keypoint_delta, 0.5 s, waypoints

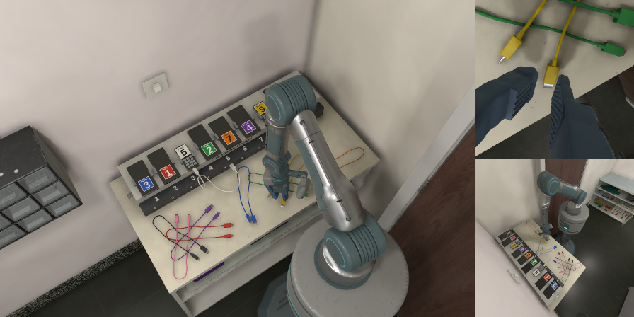R 128 1552 681, 15 98 -12, 95 -18 -27, 20. Base. Camera 2403, -3 88 48, 100 3 0

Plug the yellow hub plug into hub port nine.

R497542489523499524523494527 B500500500
